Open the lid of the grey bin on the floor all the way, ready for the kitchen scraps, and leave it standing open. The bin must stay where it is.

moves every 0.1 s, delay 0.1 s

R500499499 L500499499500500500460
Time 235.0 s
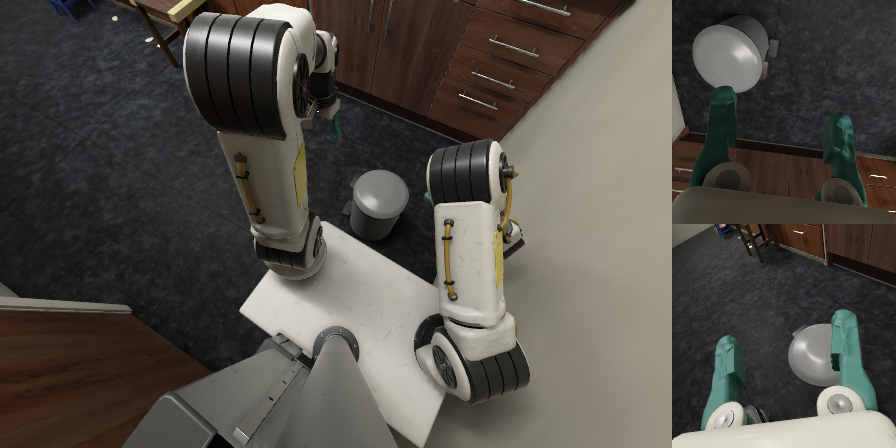C569 R569648337449526582586504551072e545574299 L492632371500600500416500554072e481541303

L501501500500498499460
L501505501500495498460
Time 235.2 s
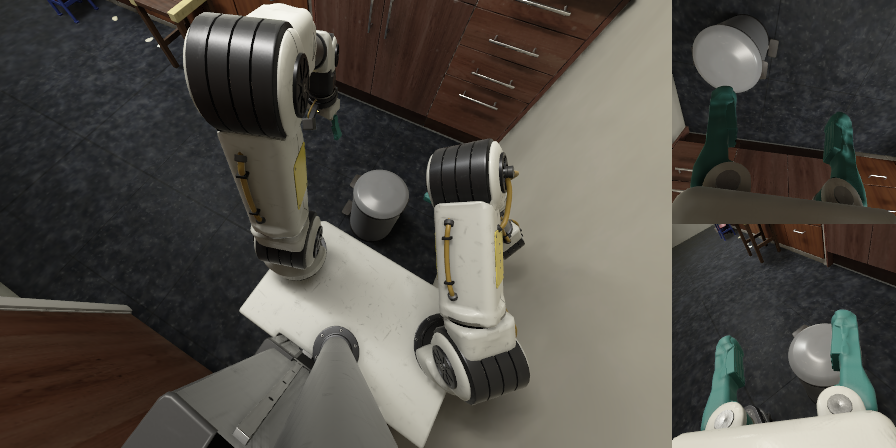C569 R569648337449526582586504551072e545574299 L492632371500600500415501553072e481541304

L502511503500490496500
L504518506500486493460
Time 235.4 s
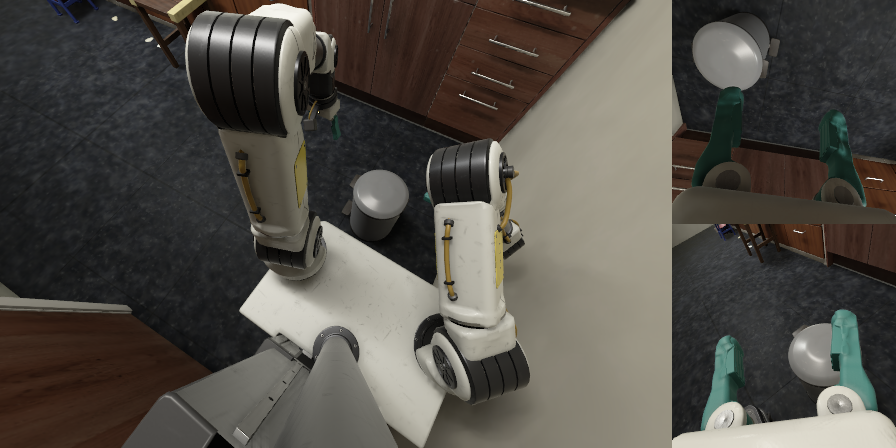C569 R569648338449526582586504551072e545574299 L492634372503600500412503548037e482541305

L505521507500483491463
L505522508500482491500
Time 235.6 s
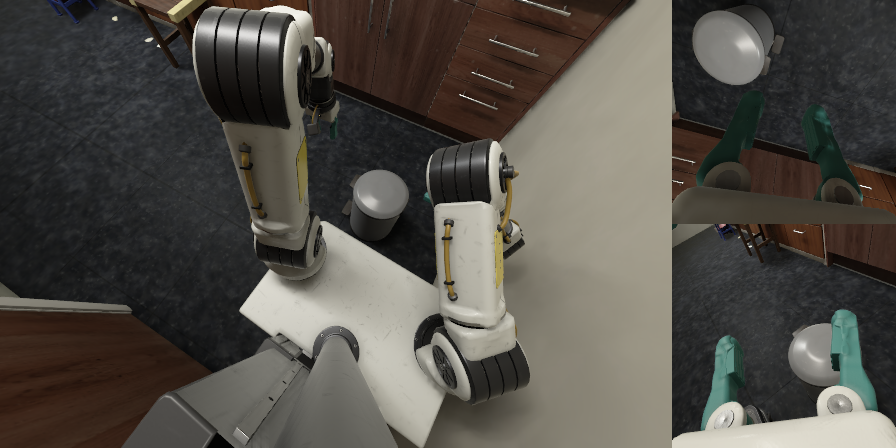C569 R569648337449526582586504551072e545574299 L493639374509600500407508537020e482542309

L504522507499481491500
L504522507498481491500
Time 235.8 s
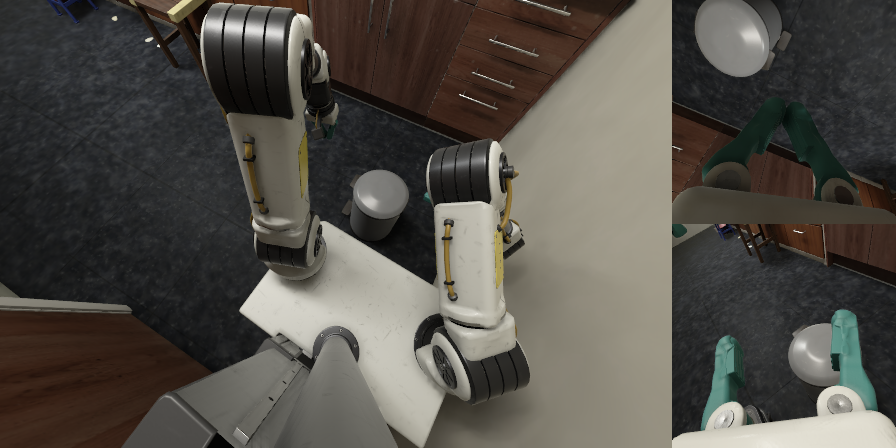C569 R569648337449526582586504551072e545574299 L494644375515599501404514524000e482544313

L505521508498482491500
L505521508497482491500
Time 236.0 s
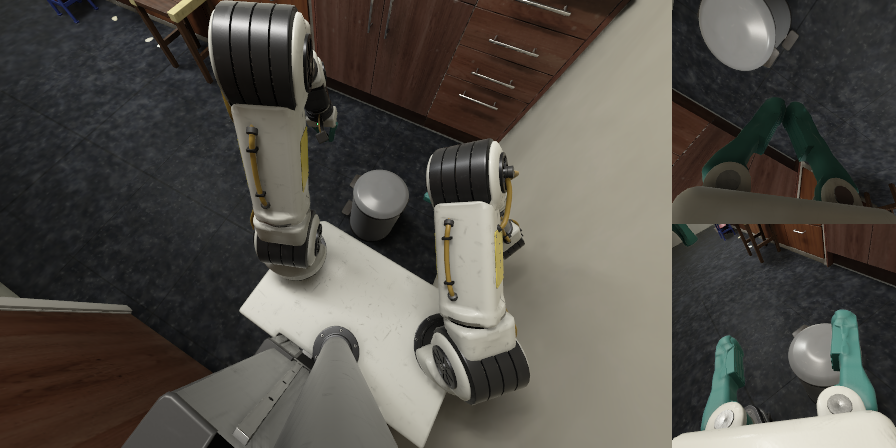C569 R569648337449526582586504551072e545574299 L495648377521598501403521511000e482546317

L505521508497482491500
L505522507496482491500
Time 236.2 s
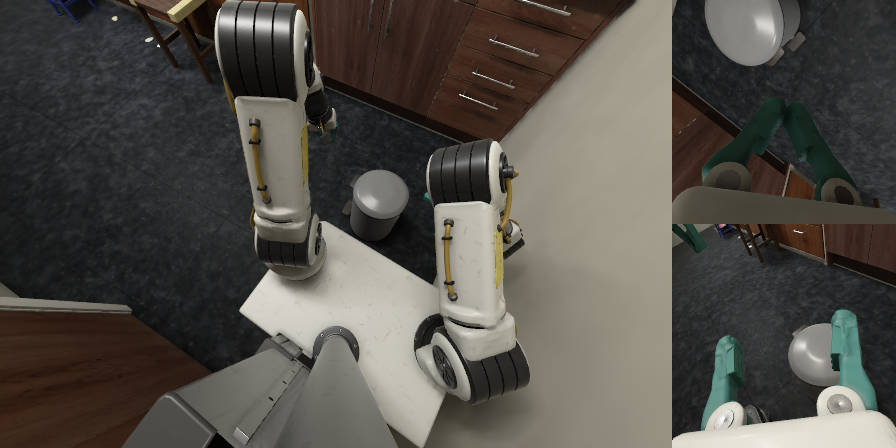C569 R569648337449526582586504551072e545574299 L496653379527596502404527498000e481548322

L505522507496483491500
L505521508495483490500
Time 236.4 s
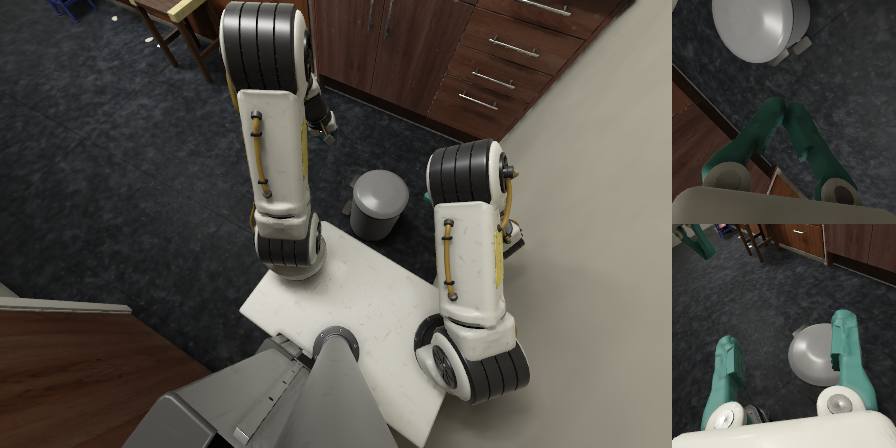C569 R569648337449526582586504551072e545574299 L497658380533594502407533485000e480551326

L504521508495483490500
L505521507494483490500
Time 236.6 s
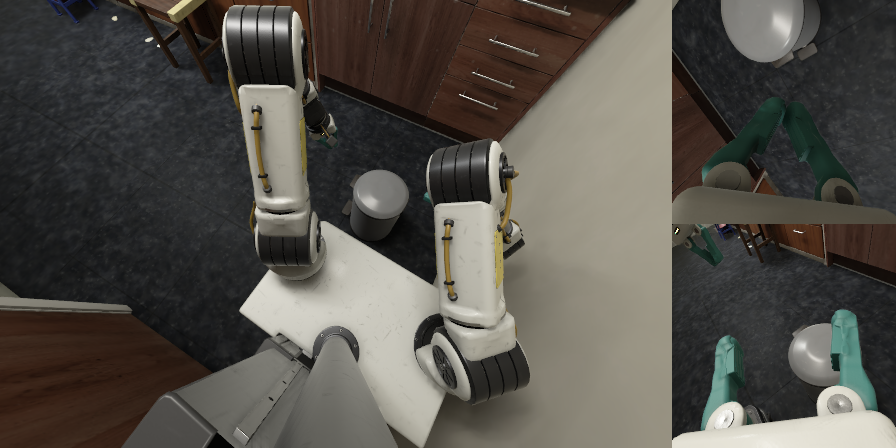C569 R569648337449526582586504551072e545574299 L498662382539592503412538472000e478554331

L505521507493483491500
L505520508493483491500
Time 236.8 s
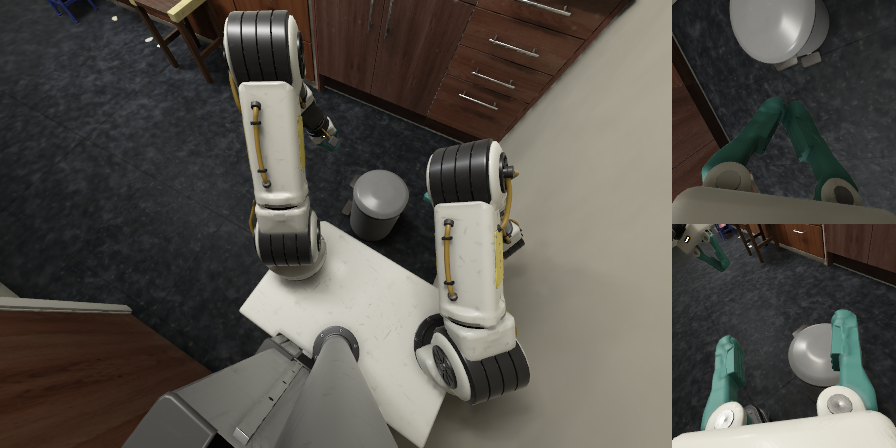C569 R569648337449526582586504551072e545574299 L499667384545589503419542460000e477558335

L505521508493484491500
L505521508492484490500
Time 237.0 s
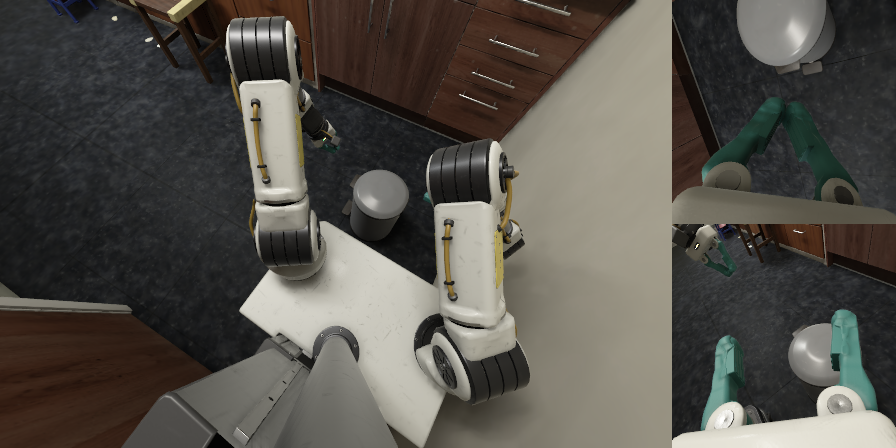C569 R569648337449526582586504551072e545574299 L500672386550587504427544448000e475562339

L505521507491484490500
L504521507491485490500
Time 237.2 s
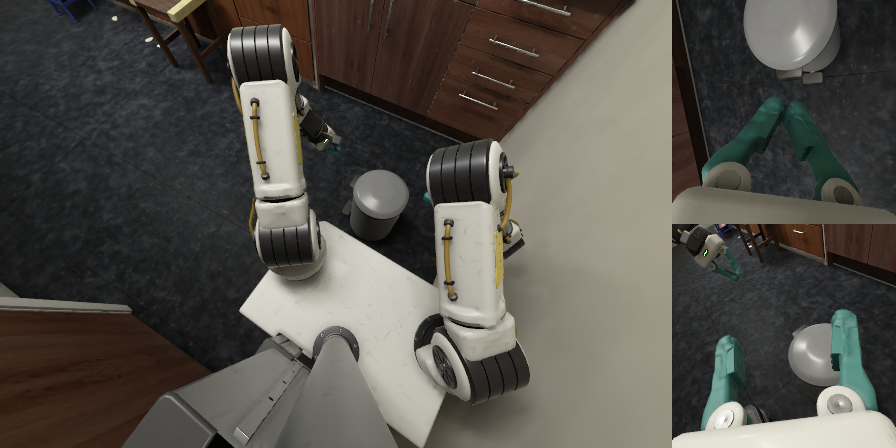C569 R569648337449526582586504551072e545574299 L501676388555583504437545437000e473567343

L505521507491485490500
L505521508490485490500
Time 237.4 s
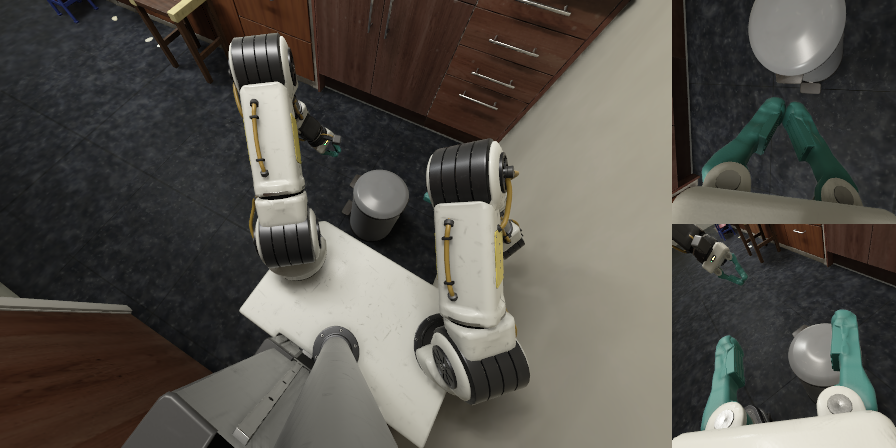C569 R569648337449526582586504551072e545574299 L502681389561579505447545428000e470572346

L505520508490486491500
L504521507489486491500
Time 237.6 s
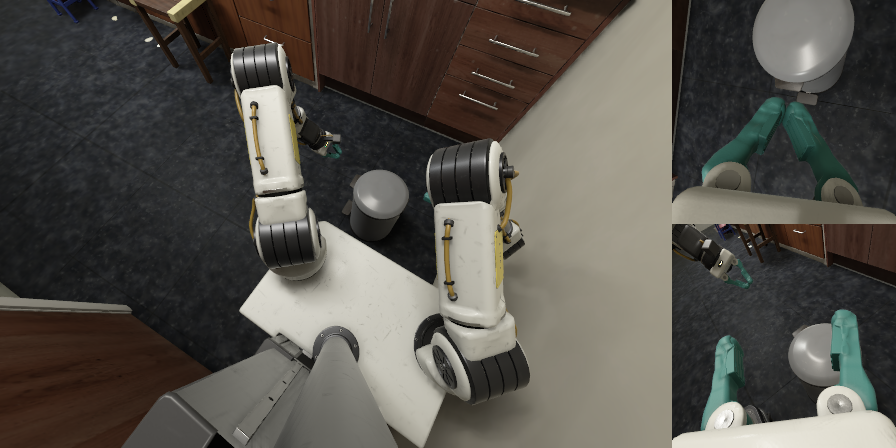C569 R569648337449526582586504551072e545574299 L503686391565576505458542420000e469578349

L504521507489486490500e484532510
L504521507488487490500e479535508
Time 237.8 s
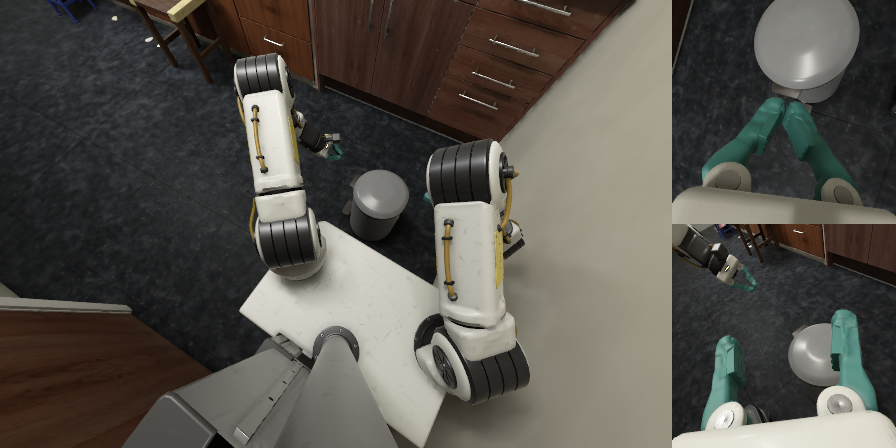C569 R569648337449526582586504551072e545574299 L504690393570571506469538413000e466584351

L505520508488487490500e477536505
L505521508487487490500e481537503
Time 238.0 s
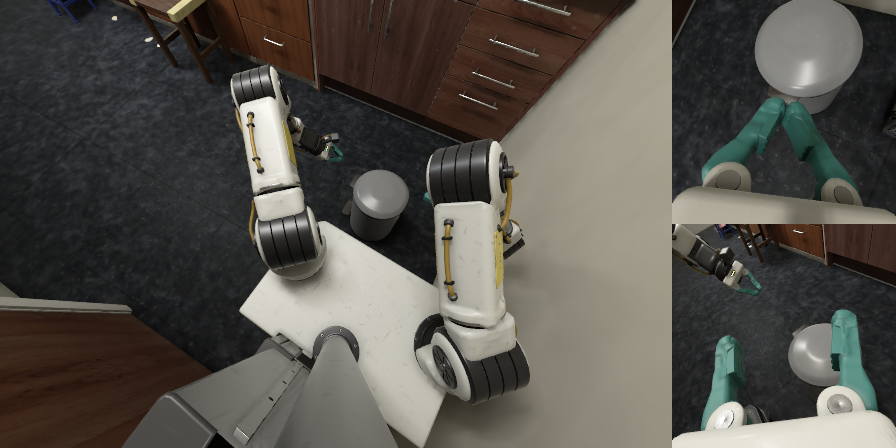C569 R569648337449526582586504551072e545574299 L505695394574567506479531407000e462592352

L504521508487488490500e483539501
L504521508487489490500e485540499
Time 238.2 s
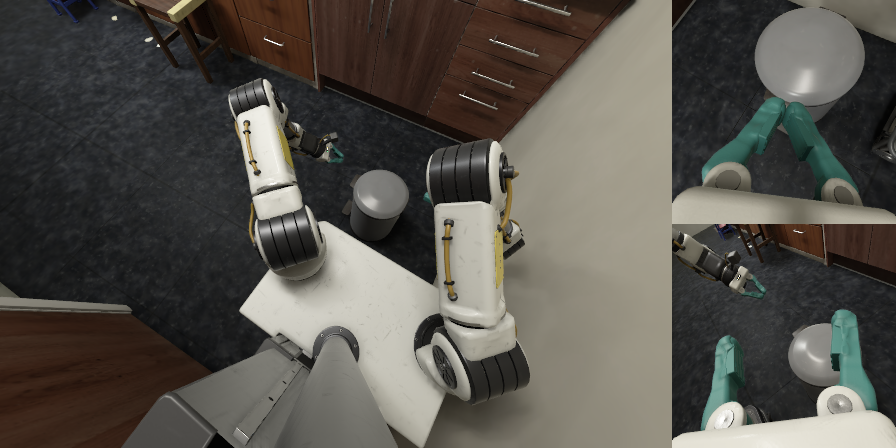C569 R569648337449526582586504551072e545574299 L506699396578562506489523403000e459599353

L504520508487489490500e486543497
L504520507486489491500e491542496
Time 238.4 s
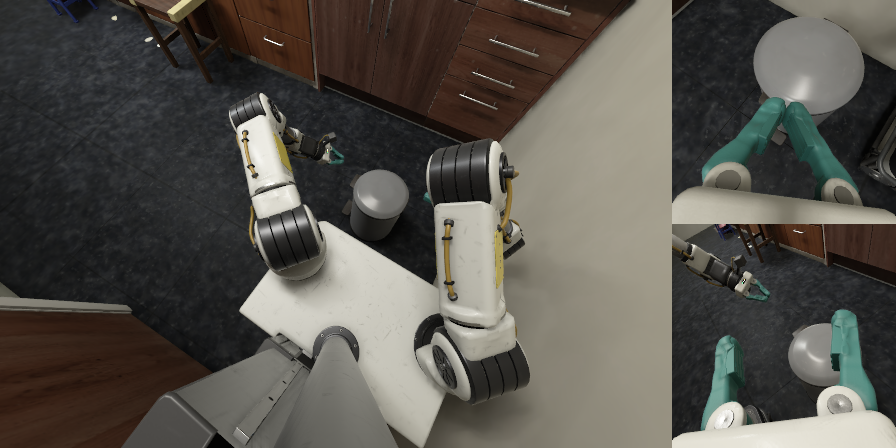C569 R569649337449526582586504552072e545574299 L507704398582557507498514401000e456609352

L504518506488491492500e496537495
L502512504492494494500e499526495
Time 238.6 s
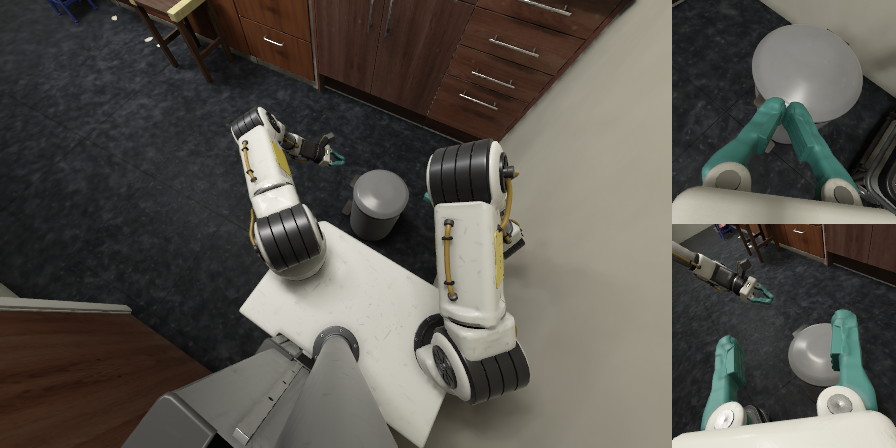C569 R569648337449526582586504551072e545574299 L507708400585552507506504400000e455616351

L501506502496497497500e500515497
hold
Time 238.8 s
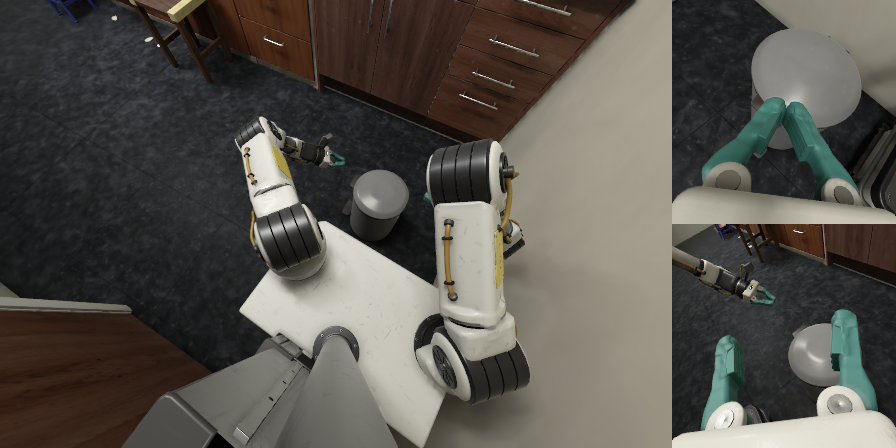C569 R569648337449526582586504552072e545574299 L507710400586550507508500400000e455620351

L500499500500499500500
L500499499
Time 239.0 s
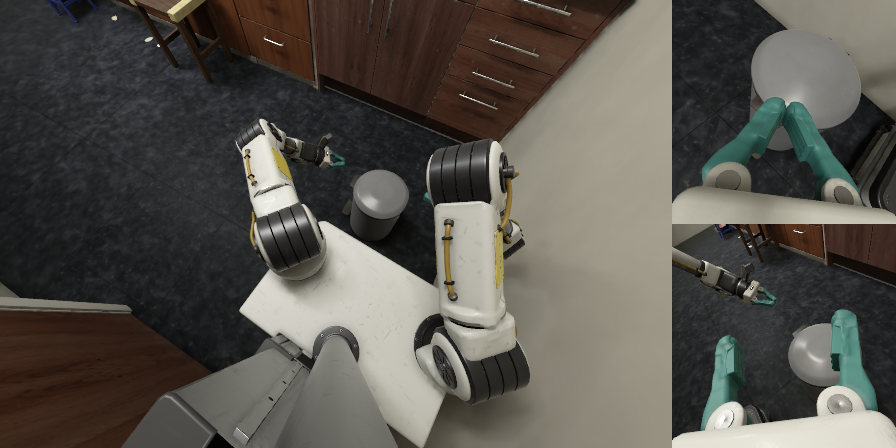C569 R569648337449526582586504551072e545574299 L507710400586550508509500400000e455620351

hold
hold
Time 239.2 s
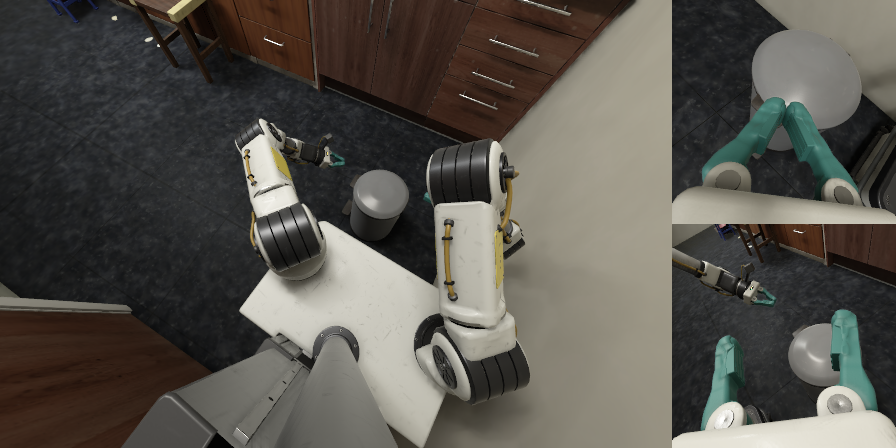C569 R569648337449526582586504551072e545574299 L507710400586550508509500400000e455620350

hold
L501497499
hold
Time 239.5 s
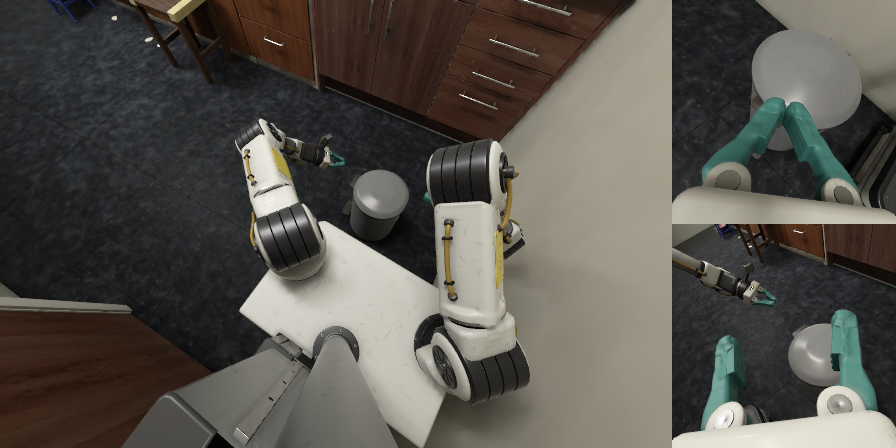C569 R569648337449526582586504551072e545574299 L508710400586550508509500400000e455620350

hold
hold
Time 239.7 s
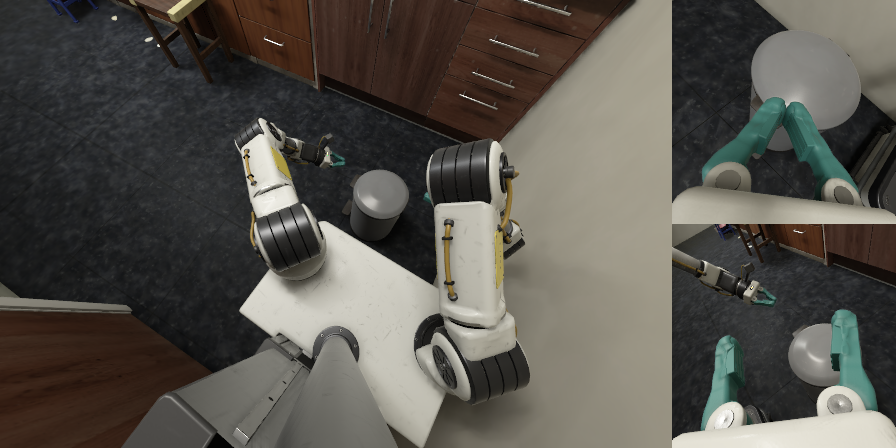C569 R569648337449526582586504551072e545574299 L508709400586550508509500400000e455620351

R500500499
R500503499e500504500 L500502500e501505500
R501509499e500510500 L500508499e501511500
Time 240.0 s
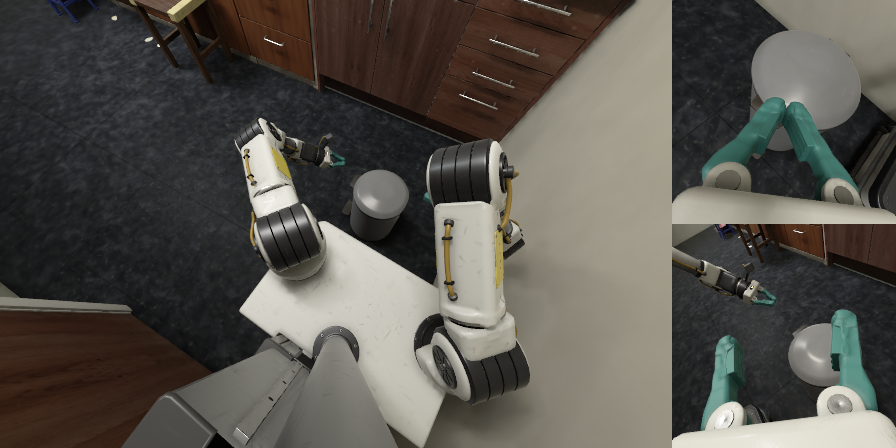C569 R569649337449526582586504552072e545574299 L508709400586550508509500400000e455620351

R501516499e500517500 L500516499e501517500
R500521499e500522501 L500521499e501523500
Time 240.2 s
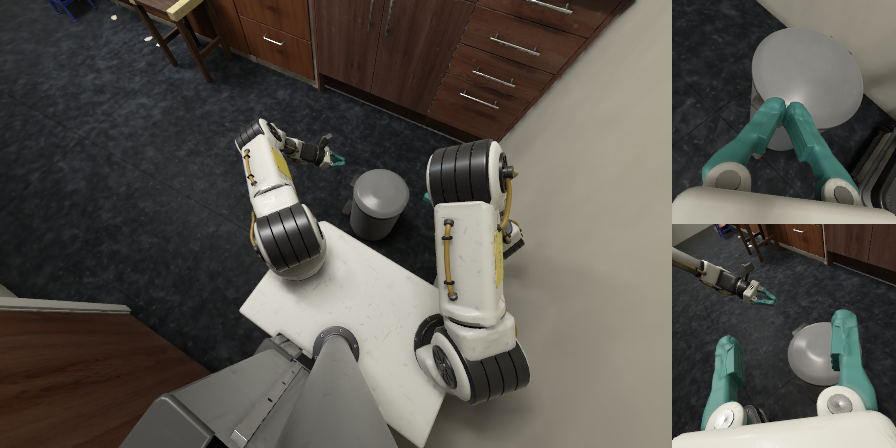C569 R569649337449526582586504552072e545574299 L508710400586550508509500400000e455620351

R500526499e501526503 L500526499e502528499
R500524499e502524502 L500524499e502526500
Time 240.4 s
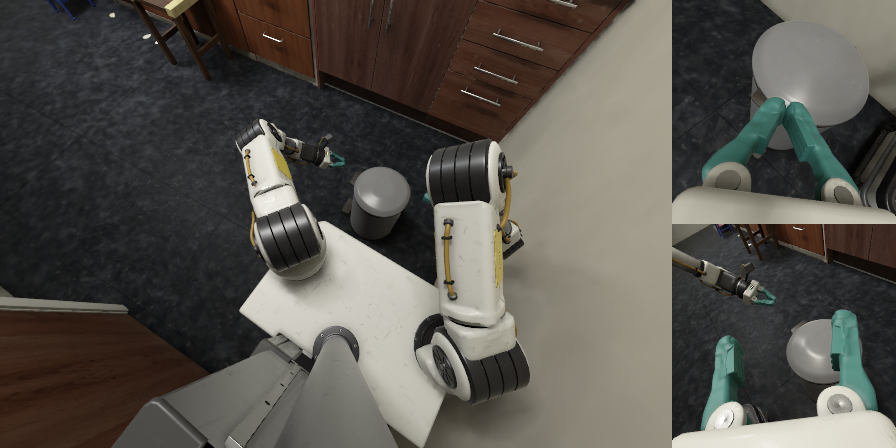C569 R569650337449526582586504552072e545575300 L508711400586550508509500400000e455621350

R500522499e501522501 L501521499e501523500
R500518499e500520499 L500518500e500520500
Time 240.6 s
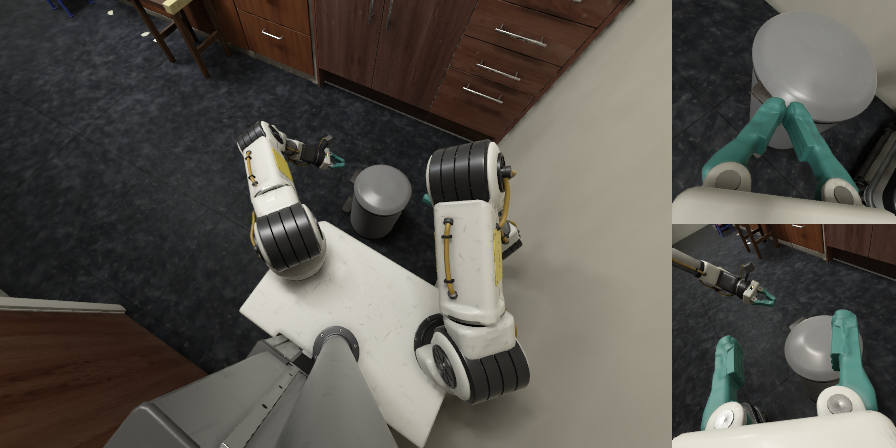C569 R569650337449526582586504551072e545576300 L508711400586550508509500400000e455622350

R500519499e499520499 L500518499e500520500
R500520499e500521500 L500520499e500521500
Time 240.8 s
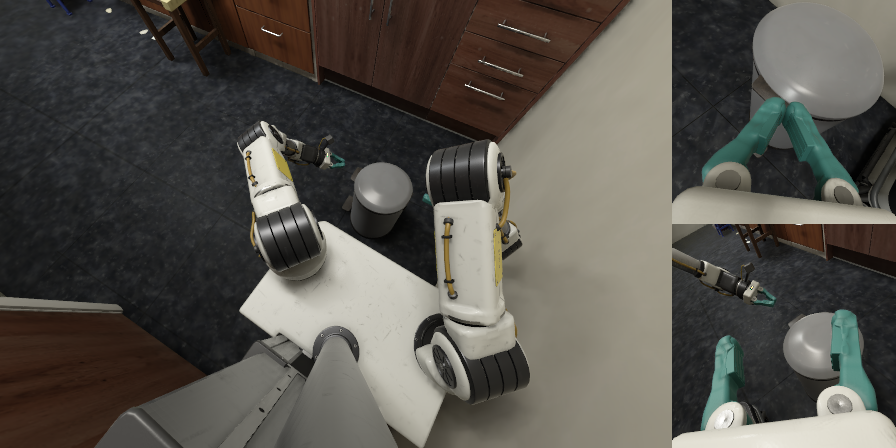C569 R569650337449526582586504552072e545575300 L508711400586550508509500400000e455621350

R500521499e500522501 L500521499e501523500
R501519499e500520500 L500519500e501521500
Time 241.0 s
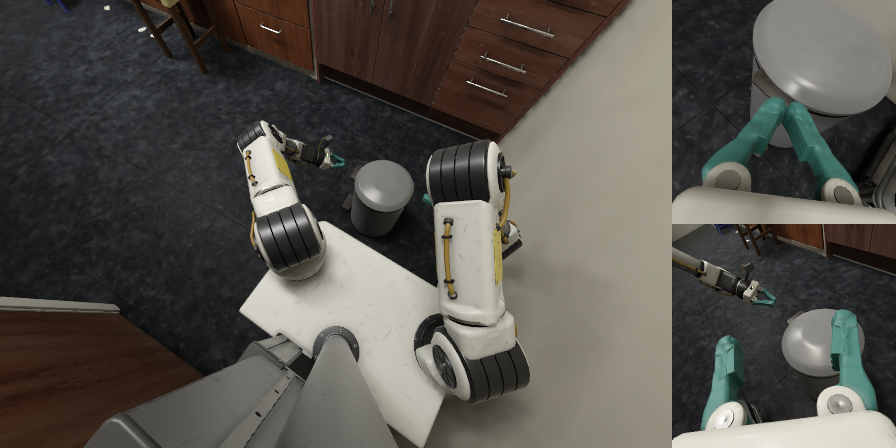C569 R569650337449526582586504551072e545576300 L508712400586550508509500400000e455622350

R500519499e500520499 L500518500e500520500
R500520499e500521500 L500519499e500521500
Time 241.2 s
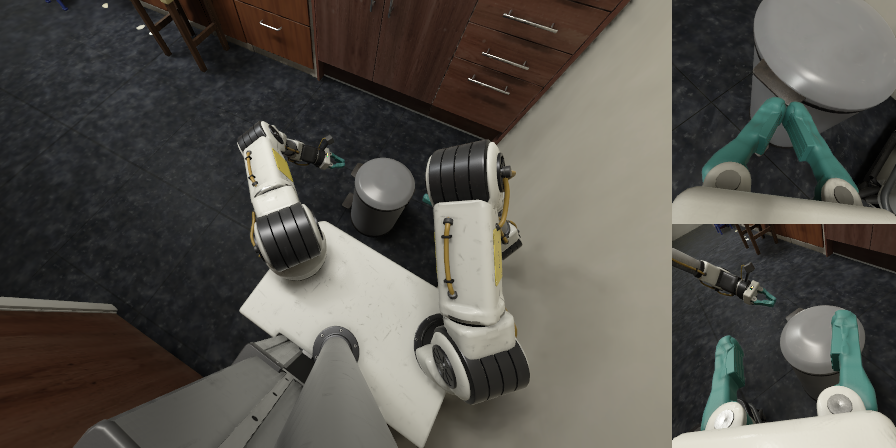C569 R569650337449526582586504551072e545575300 L508711400586550508509500400000e455621350

R500520499e500521500 L500519499e500521500
R500520499e500521500 L500519499e501521500
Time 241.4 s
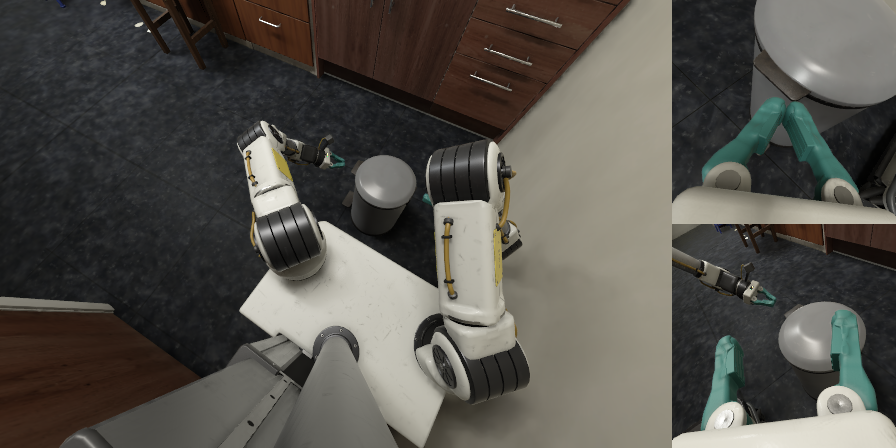C569 R569650337449526582586504552072e545576300 L508711400586550508509500400000e455622350

R500519499e500521500 L501519500e501521500
R500517499e500519499 L501517500e500519500
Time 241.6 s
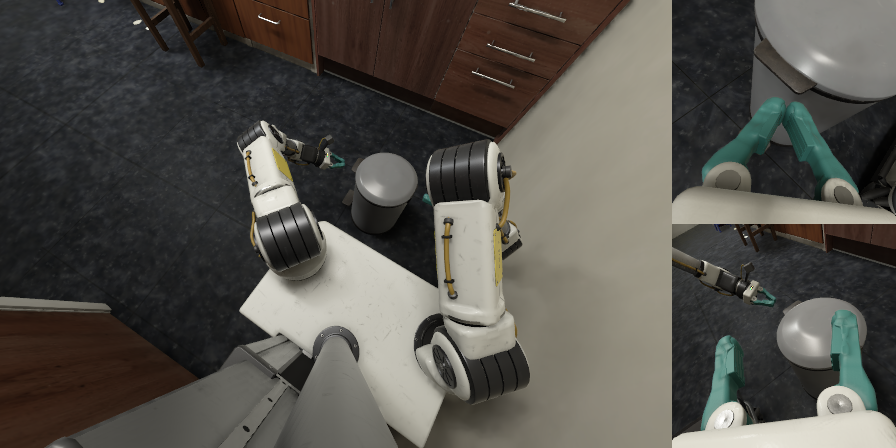C569 R569650337449526582586504552072e545576300 L508711400586550508509500400000e455621350

R501514499e499516497 L500513499e498515501
R501507499e499510497 L500507499e498508501
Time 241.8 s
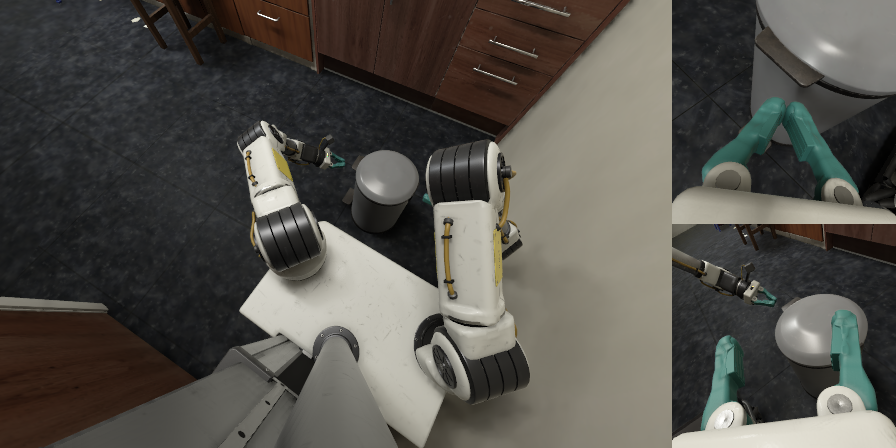C569 R569649337449526582586504552072e545575299 L508710400586550508509500400000e455620351

hold
R500499499
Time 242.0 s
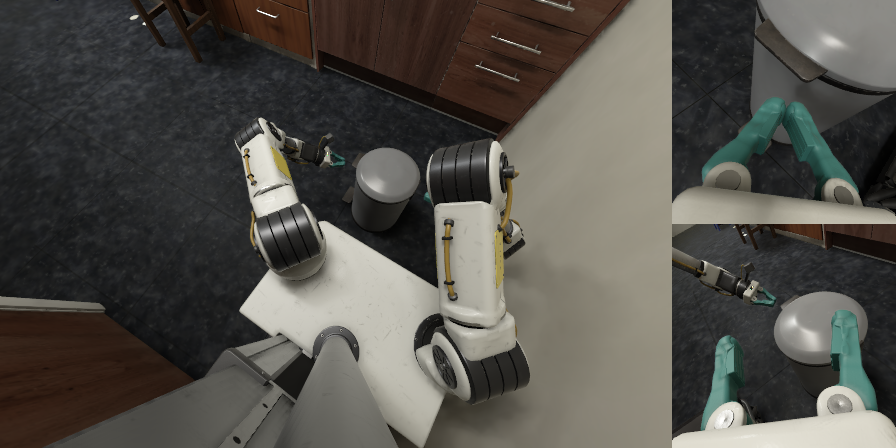C569 R569648337449526582586504551072e545574299 L508709400586550508509500400000e455619351

hold
hold
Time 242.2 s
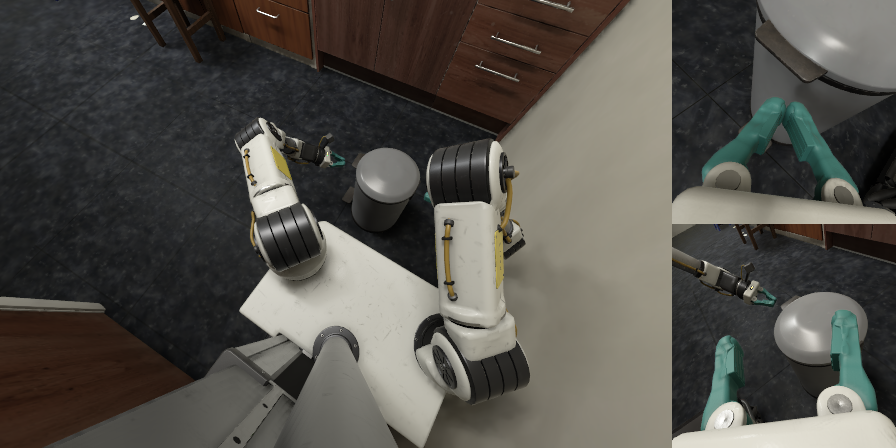C569 R569648337449526582586504551072e545574299 L508709400586550508509500400000e455620351

hold
L511506501e504511499
L523513503e511521499
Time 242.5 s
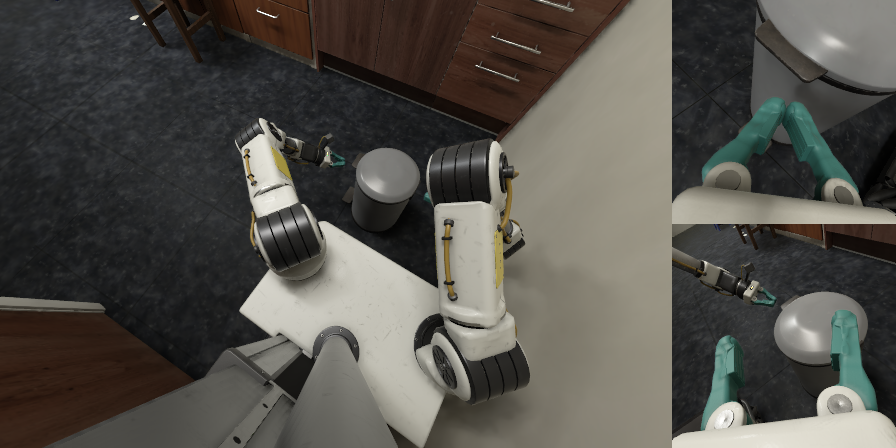C569 R569648337449526582586504551072e545574299 L508710400586550508509500400000e455621351

L530518503
L528515503
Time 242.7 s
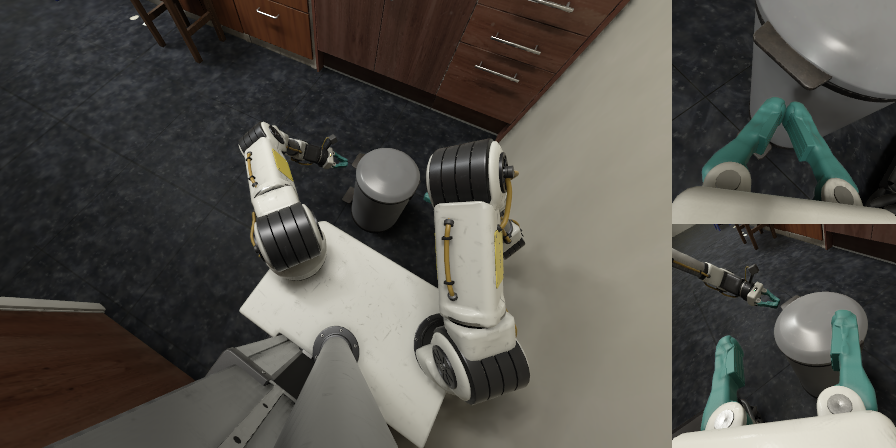C569 R569648337449526582586504552072e545574299 L514713401586550508509500400000e459626350

L521503500
L513489497
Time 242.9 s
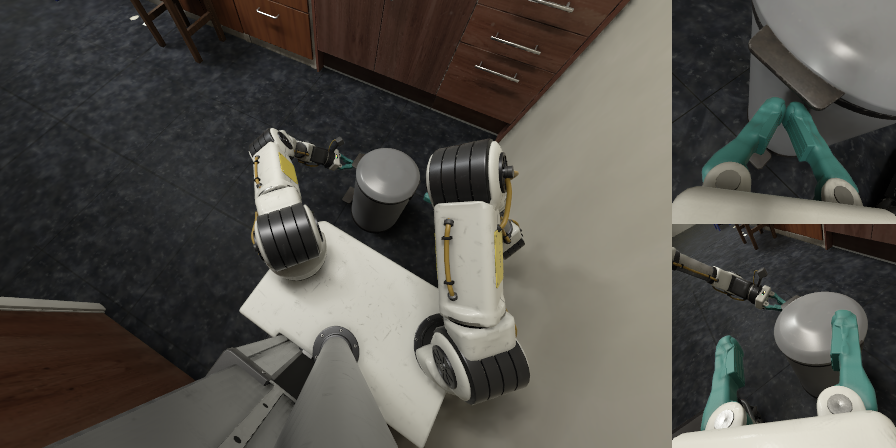C569 R569649337449526582586504551072e545574299 L519716402586550507509500400000e462628351

L506475496
L505465497500500499500
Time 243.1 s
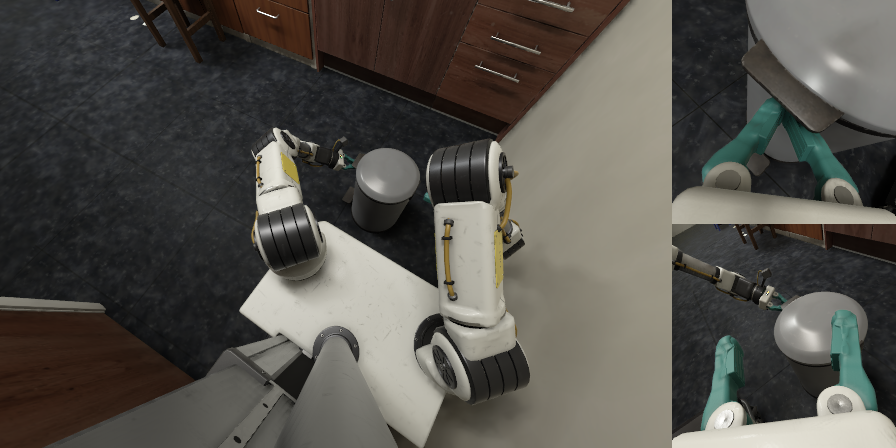C569 R569649337449526582586504552072e545574299 L521713401586550508509500400000e460624351

L508455497
L512447496
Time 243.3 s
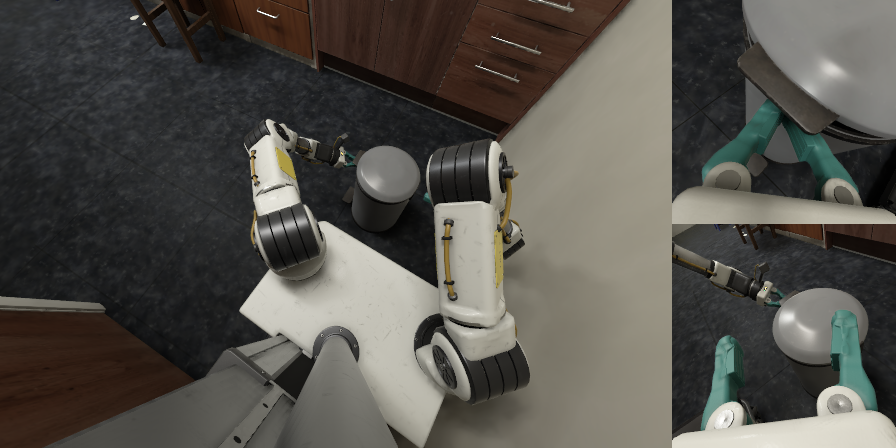C569 R569649337449526582586504552072e545574299 L522706401587550508509500400000e457616352

L515444493500500499500
L519444491500500498500
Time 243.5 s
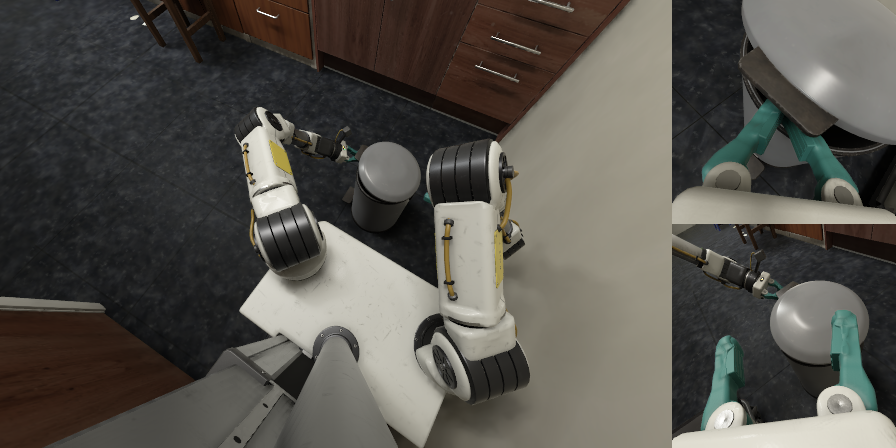C569 R569649337449526582586504552072e545574299 L525695400587549508509500400000e455606352

L522447489
L526449487500501498500
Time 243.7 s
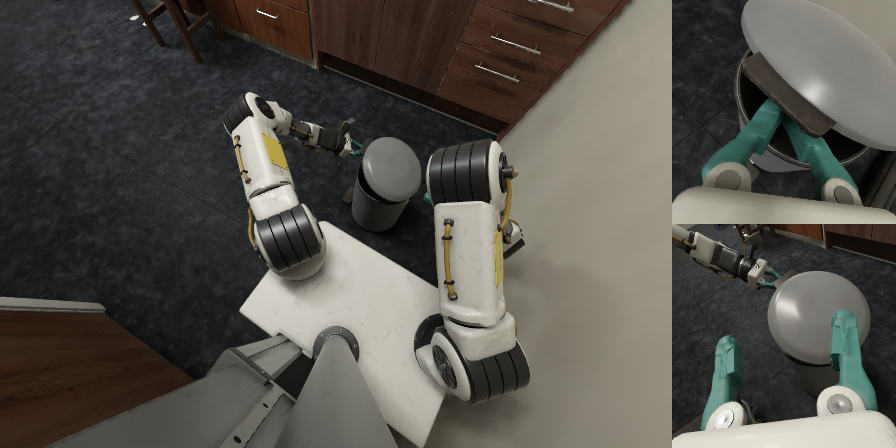C569 R569649337449526582586504552072e545574299 L528684398587548509510500400000e454597351

L529452484500501498500
L532455483500500498500
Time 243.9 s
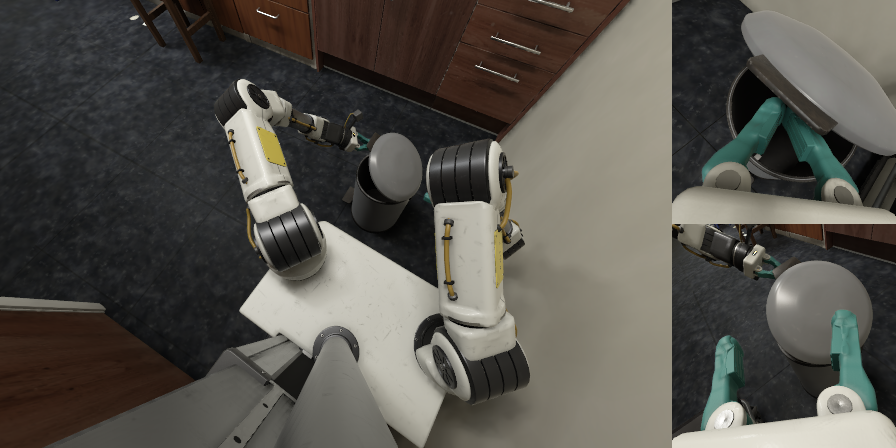C569 R569649337449526582586504552072e545574299 L534674395588548508509500400000e454590349

L536458480500500498500
L539462479500501498500
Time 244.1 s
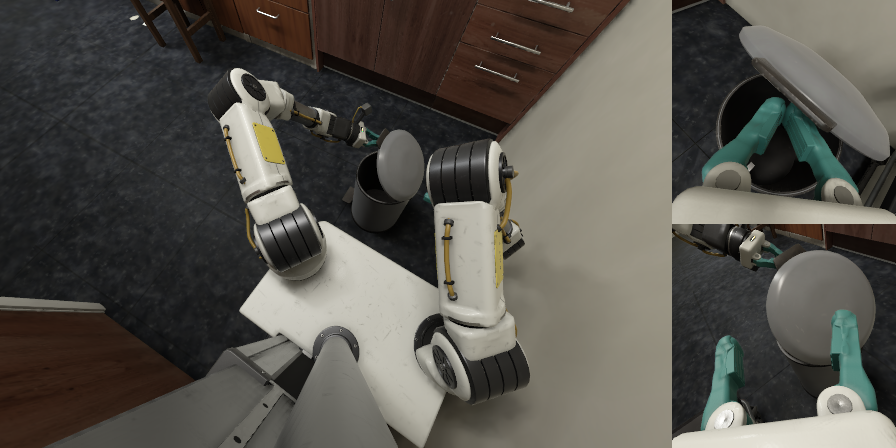C569 R569649337449526582586504552072e545574299 L540665392588547509510500400000e455585348

L542466477500501498500
L544470476
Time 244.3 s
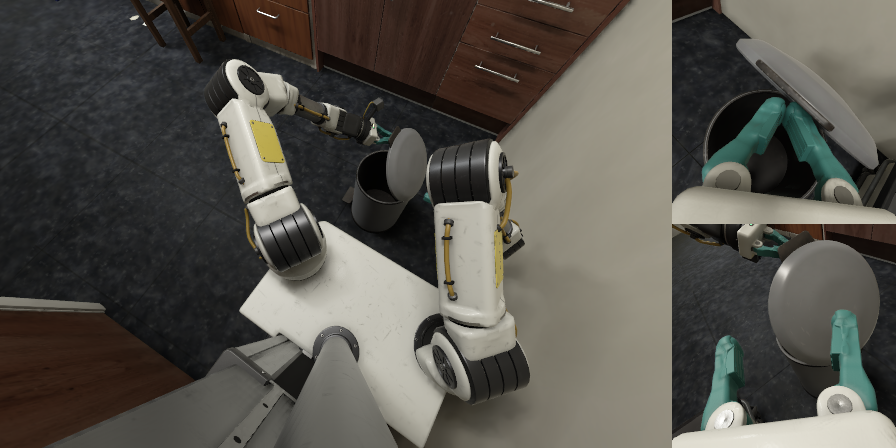C569 R569649337449526582586504552072e545574299 L549658388589546508509500400000e457581347

L545475475500500498500
L546480474
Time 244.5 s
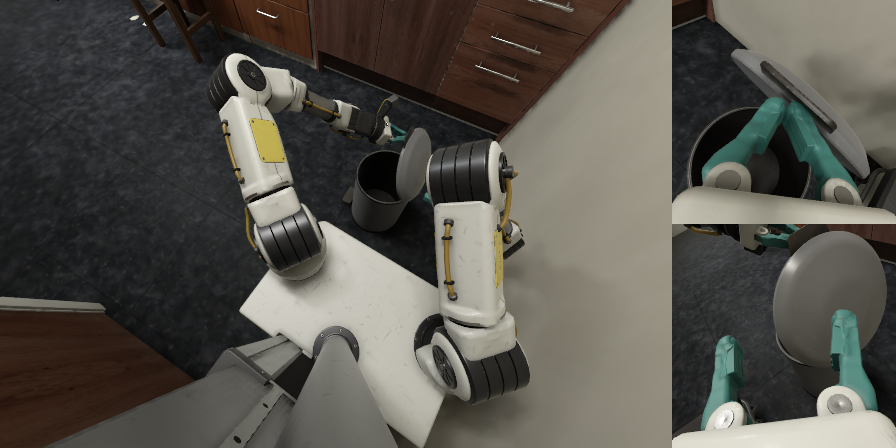C569 R569649337449526582586504552072e545574299 L558652383589545508509500400000e459581348

L543486475500500498500
L538490478
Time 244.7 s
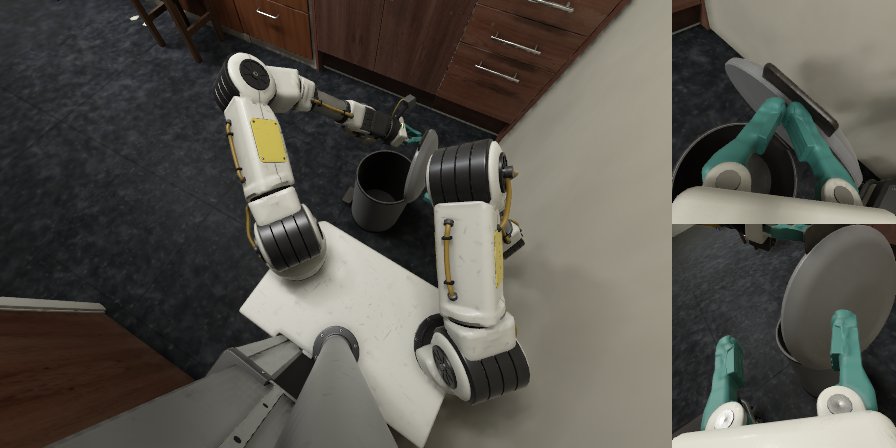C569 R569649337449526582586504551072e545574299 L567649378589544508509500400000e461584350

L532494482
L526497486501500499500
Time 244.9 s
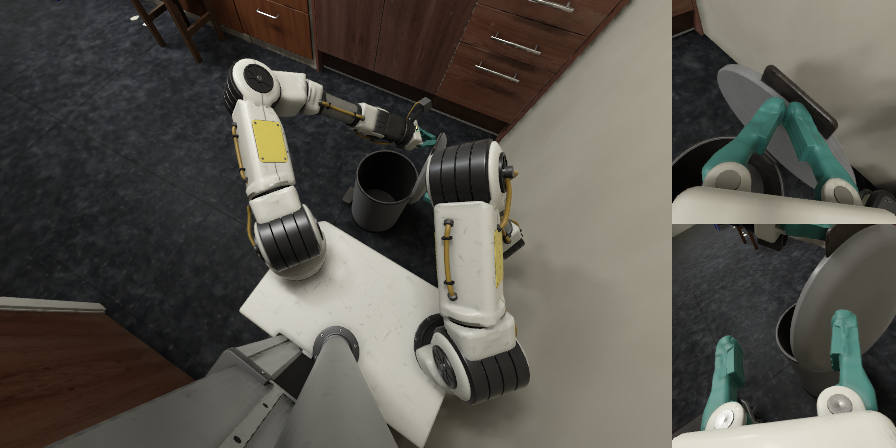C569 R569649337449526582586504551072e545574299 L575647374590543508509500400000e462589352

L518499490
L511499493
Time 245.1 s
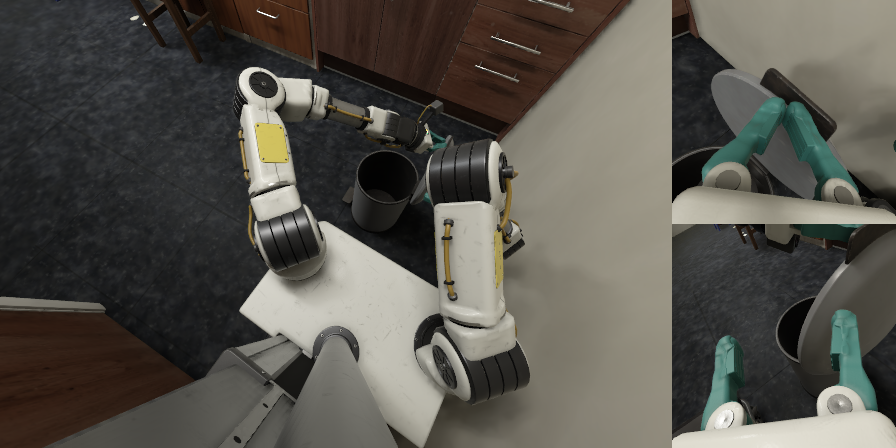C569 R569649337449526582586504551072e545574299 L580647371590543508509500400000e463595353

L505499496
L503499497
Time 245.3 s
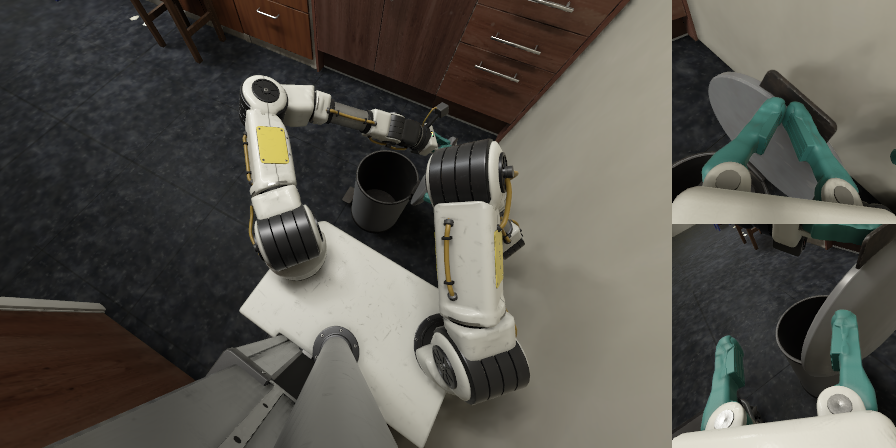C569 R569649337449526582586504551072e545574299 L582647370590543508509500400000e463597354

hold
hold
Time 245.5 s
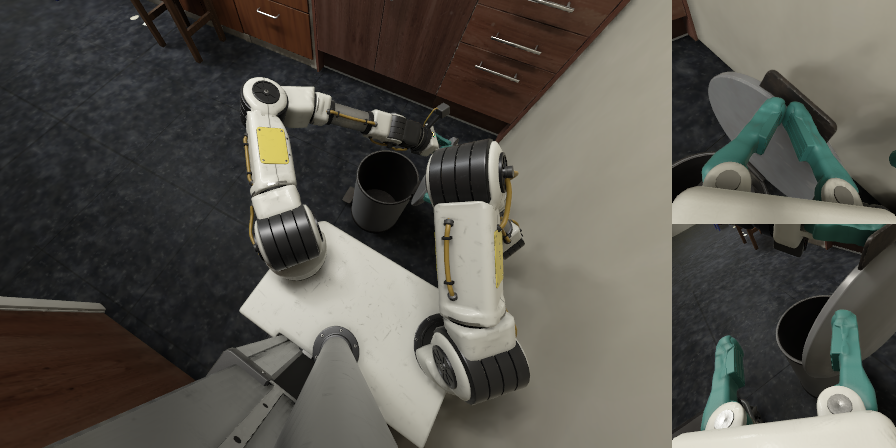C569 R569649337449526582586504551072e545574299 L582647370590543508509500400000e463597354

L490497501500500499540
L477494504500500499540
